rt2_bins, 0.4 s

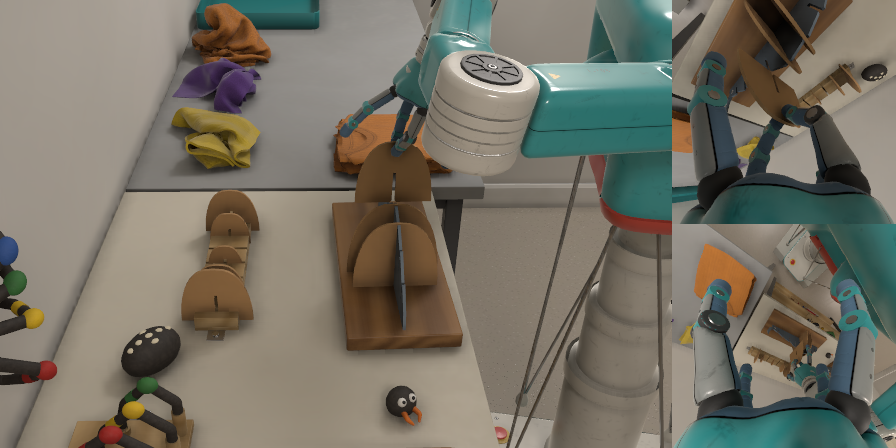R 248 -80 440, 0 0 -100, 0 100 0, 126, tips 0 -73 123, 72 0 123, 0 72 123, -72 0 123. L 411 168 214, 34 7 -94, -23 97 -1, 0, tips 0 5 122, 76 0 122, 0 -6 123, -75 0 122. Camera 333 1101 682, 15 -83 -54, -98 -18 1

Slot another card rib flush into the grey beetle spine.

0 128 128 128 128 128 128 0 128 128 128 128 128 128 128 128 128 128 128 128 128 128 109 128 128 128 255 128 128 128 128 128 128 128 128 128 128 128 128
